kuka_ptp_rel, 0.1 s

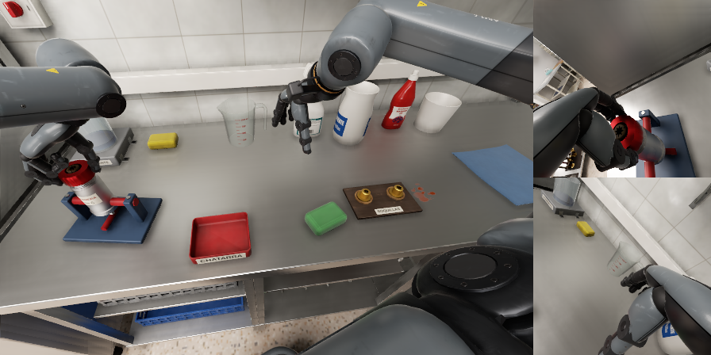R joints 38 103 -19 120 -90 68 -144, 481 -253 226, 0 0 -100, 100 5 0, 96, tips 17 -13 122, 29 106 123, 6 107 125, -18 107 121. L joints 112 54 -104 97 97 -104 148, 592 204 187, -1 0 -100, 2 -100 0, 51, tips 16 -12 124, 27 -80 125, 6 -79 125, -13 -42 56. Torso joints 636. Base. Head -24 46. Camera 124 -33 512, 64 -28 -72, -40 -92 0

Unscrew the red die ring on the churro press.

R: PTP_REL {A1 0.18, A2 -0.18, A3 -0.01, A4 0.15, A5 -0.20, A6 0.24, A7 0.23}
L: PTP_REL {A1 0.29, A2 -0.51, A3 -0.51, A4 -0.96, A5 1.36, A6 -0.27, A7 1.02}
L: GRIP(36.2)
